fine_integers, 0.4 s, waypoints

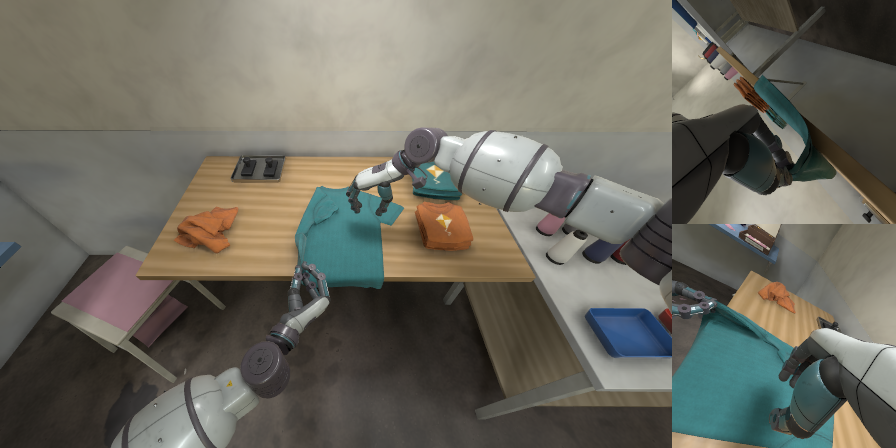R 753 -98 116, -1 0 -100, 28 96 0, 44, tips 21 26 153, 30 90 154, 6 90 154. L 566 90 60, 97 25 7, -26 94 24, 0, tips 19 -49 154, 31 -60 154, 6 -63 155. Base. Head 0 48. Camera 189 0 672, 67 0 -74, 0 -100 0
75328,-9838,11576,-4501,-31031,-16,4421,2126,2565,15297,2984,9036,15449,593,9015,15445,56557,8954,6036,-58,15136,3974,0,1872,-4852,15366,3121,-5976,15406,563,-6331,15545,0,0,0,2,8369

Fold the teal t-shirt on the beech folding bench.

78224,-8716,11230,-4003,-31147,84,4403,2105,2514,15321,2992,9045,15483,589,8982,15425,56569,7479,5599,1933,14502,5985,0,2518,-7934,14121,2816,-4163,14573,679,-5148,14930,5,1,-1,-1,8369
